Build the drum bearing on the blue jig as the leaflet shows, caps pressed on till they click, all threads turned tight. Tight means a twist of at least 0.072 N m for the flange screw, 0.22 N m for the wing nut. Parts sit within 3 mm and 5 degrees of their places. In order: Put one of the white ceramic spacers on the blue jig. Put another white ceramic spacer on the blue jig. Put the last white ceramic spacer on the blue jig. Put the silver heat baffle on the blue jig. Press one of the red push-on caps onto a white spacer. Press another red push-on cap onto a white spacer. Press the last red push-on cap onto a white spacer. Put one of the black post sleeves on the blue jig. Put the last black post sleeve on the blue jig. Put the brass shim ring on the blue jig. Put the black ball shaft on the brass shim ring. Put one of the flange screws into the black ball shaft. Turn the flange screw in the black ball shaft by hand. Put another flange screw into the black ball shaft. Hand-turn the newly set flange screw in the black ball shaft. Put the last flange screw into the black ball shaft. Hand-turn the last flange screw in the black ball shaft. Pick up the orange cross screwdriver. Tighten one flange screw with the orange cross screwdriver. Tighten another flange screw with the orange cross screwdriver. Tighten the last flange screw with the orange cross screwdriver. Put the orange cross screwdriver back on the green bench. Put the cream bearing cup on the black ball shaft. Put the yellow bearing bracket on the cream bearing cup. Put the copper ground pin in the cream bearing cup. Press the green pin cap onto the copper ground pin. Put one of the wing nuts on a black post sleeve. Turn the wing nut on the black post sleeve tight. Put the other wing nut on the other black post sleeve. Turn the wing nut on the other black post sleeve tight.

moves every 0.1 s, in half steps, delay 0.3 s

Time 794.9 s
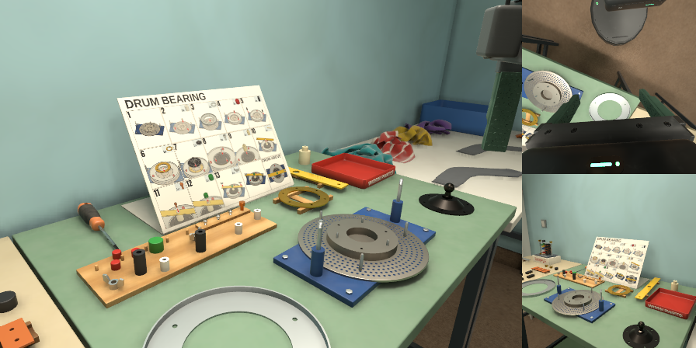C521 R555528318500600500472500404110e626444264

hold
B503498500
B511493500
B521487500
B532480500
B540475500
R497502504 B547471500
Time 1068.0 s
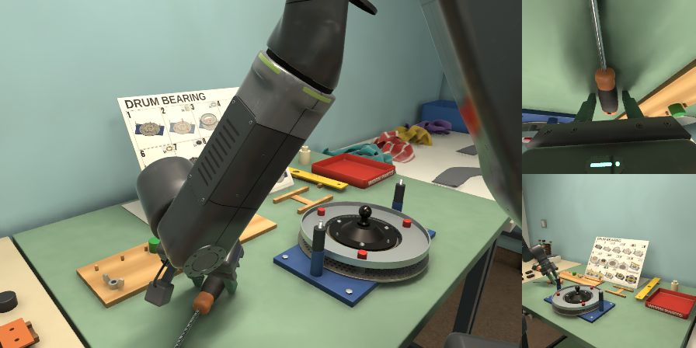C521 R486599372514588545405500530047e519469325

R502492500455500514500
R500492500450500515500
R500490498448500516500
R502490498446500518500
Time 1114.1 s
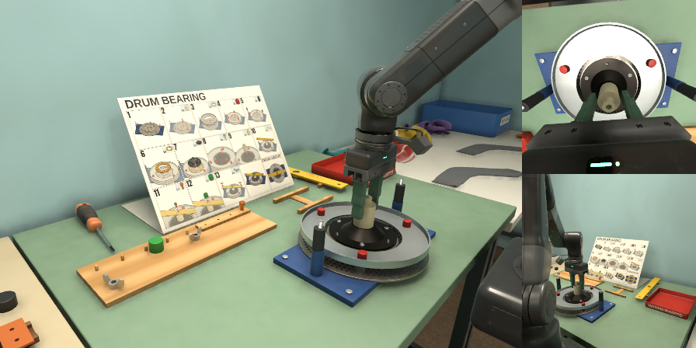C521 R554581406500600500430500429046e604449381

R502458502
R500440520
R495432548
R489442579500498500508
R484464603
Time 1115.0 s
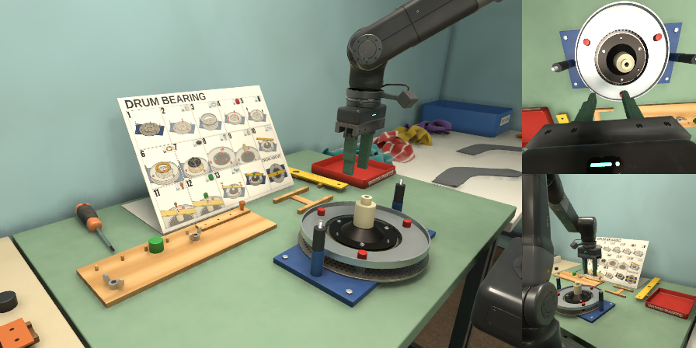C521 R551565425500600500430500428046e612447385

R483524619
R484530617502498500500
R484536615
R484540615502498500500
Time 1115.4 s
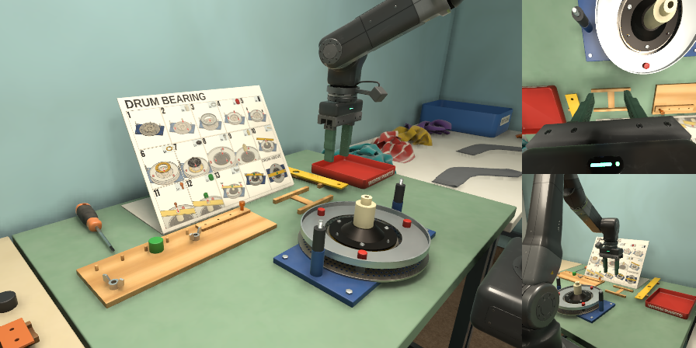C521 R547568451500600499431500427054e601452398

R482544613
R483548609502498500500
R487552601
R487556587502498500500
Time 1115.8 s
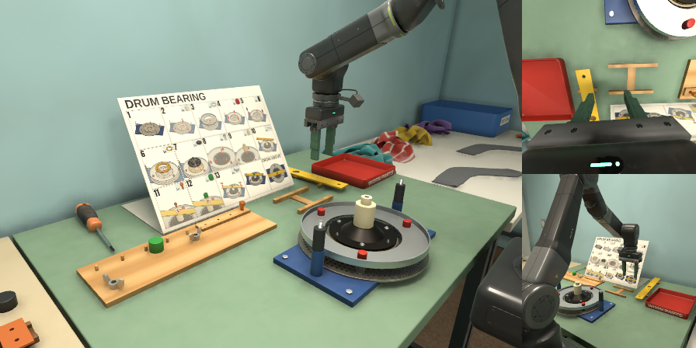C521 R543575477500600499432500426054e590462414

R490554561
R494546531
R498532510
R500520502
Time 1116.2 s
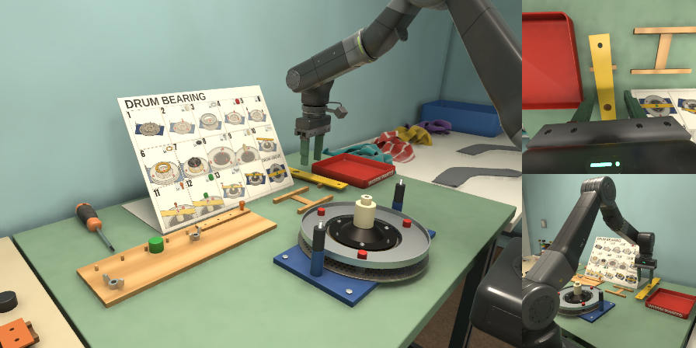C521 R540587498501600500433500425054e582476431

R500512498
hold
hold
hold
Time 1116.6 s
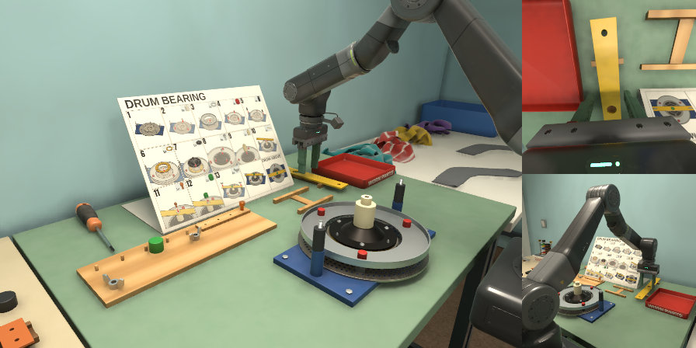C521 R540593501500600500433500425054e580481435

hold
hold
R502498498
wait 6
R501516496
R499530496500500502460
R498522498500500500460
R500506498500500500460
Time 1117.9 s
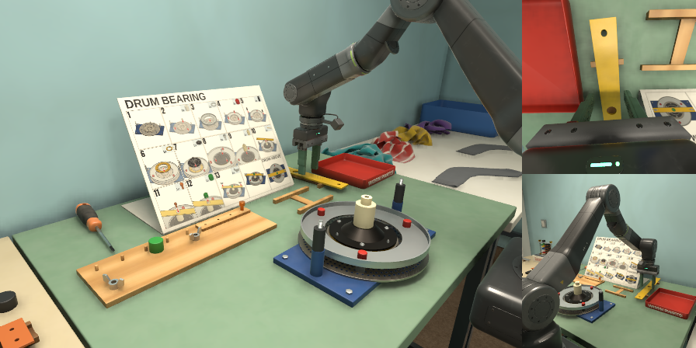C521 R540594500500600500433500425054e579481435

R500498498500500500460
R502498498500500500490
R502498498500500500490
R503494496500500500490
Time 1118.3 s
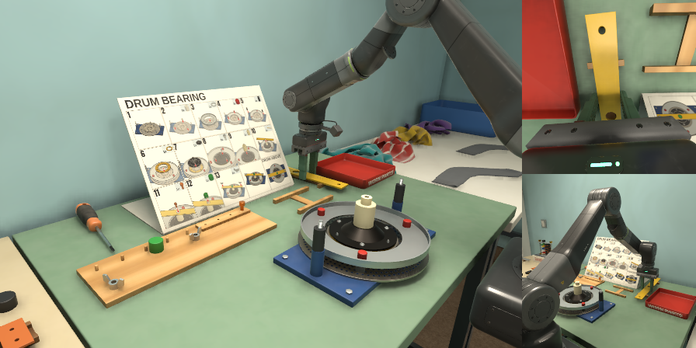C521 R540598500500600500434500425039e578483437

R505470493
R507442483
R517422454502508502500
R525414425502518502500
R524420405502536500500
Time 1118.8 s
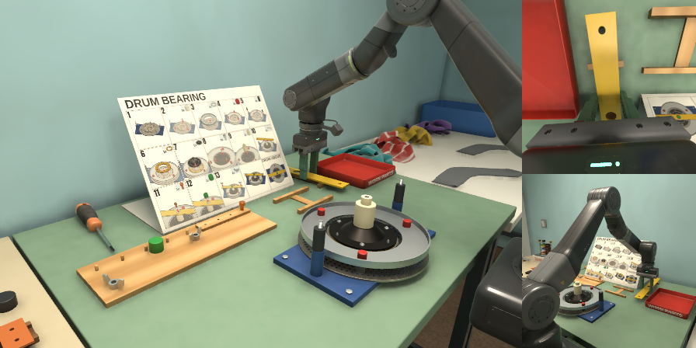C521 R540596499501600499434500425039e579482436

R520436396500554500500
R515448389500570500500
R512454384500582502500
R511460380500588502500
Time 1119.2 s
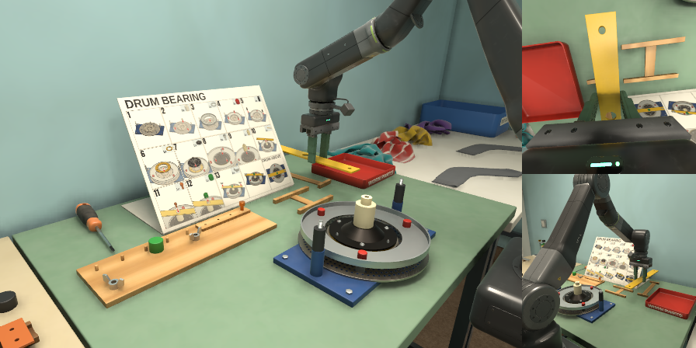C521 R544580485500600500423500437039e587467422

R509464380500592500500
R505468379500590500500
R503472378500584500500
R501478378500574500500
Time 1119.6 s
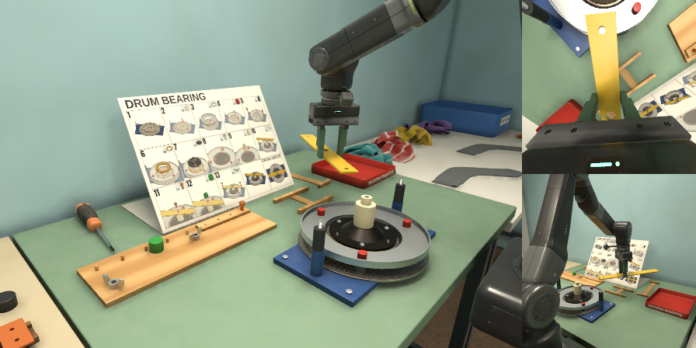C521 R547570460500600500400500492039e597456405

R501482376502562500500
R499486376500542500500
R497490377500524500500
R495500387500510500500
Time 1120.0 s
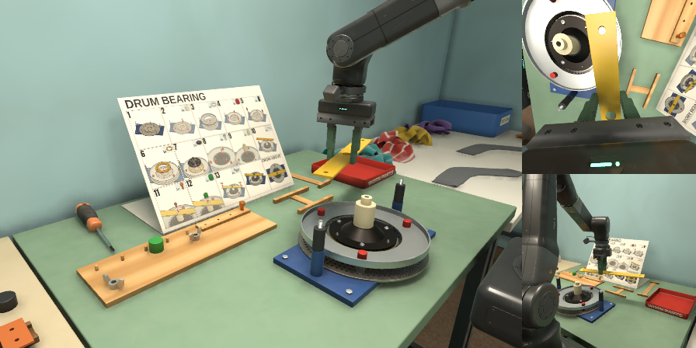C521 R548565434500600500416500554039e606449390

R497510402
R498520435
R499524465
R498522487
